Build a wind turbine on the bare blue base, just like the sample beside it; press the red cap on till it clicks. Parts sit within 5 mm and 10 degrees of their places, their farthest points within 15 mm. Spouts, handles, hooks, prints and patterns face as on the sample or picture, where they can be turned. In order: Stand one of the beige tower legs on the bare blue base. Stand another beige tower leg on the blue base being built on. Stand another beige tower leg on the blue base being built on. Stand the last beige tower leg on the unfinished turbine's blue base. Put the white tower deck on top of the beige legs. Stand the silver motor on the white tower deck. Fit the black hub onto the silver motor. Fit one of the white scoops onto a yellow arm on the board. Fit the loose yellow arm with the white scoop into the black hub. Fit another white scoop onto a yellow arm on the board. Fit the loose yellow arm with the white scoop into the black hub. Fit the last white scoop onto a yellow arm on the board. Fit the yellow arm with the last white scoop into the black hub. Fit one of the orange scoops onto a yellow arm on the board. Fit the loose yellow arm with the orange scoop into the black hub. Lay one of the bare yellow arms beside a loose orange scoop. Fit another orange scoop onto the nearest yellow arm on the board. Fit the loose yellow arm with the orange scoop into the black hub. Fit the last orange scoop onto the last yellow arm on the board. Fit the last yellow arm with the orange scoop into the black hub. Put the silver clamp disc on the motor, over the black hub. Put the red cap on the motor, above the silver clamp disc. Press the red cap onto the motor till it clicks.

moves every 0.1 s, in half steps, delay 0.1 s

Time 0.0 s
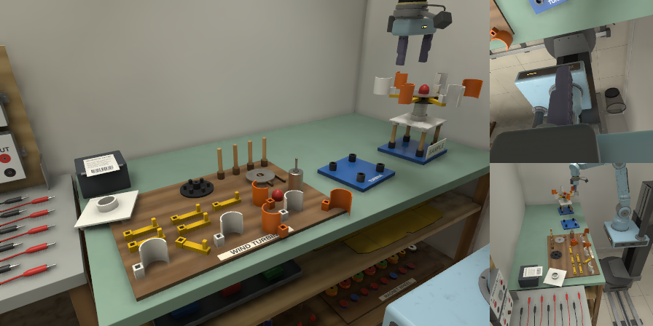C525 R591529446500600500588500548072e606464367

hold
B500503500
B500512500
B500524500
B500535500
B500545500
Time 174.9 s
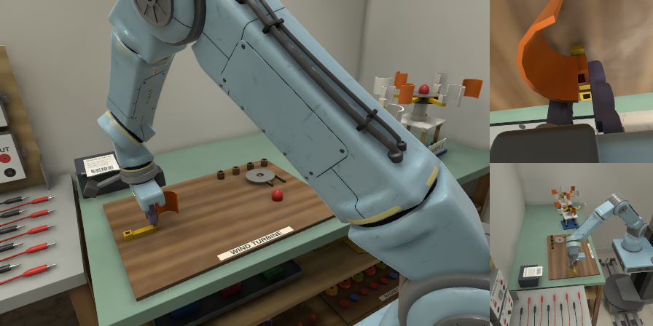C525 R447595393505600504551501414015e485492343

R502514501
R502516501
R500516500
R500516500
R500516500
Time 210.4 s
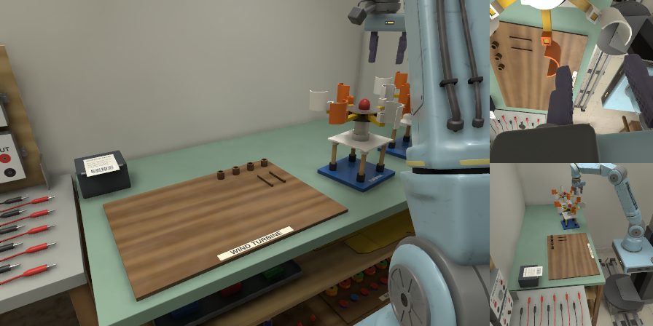C525 R571525437499600500580501439045e551473358

done
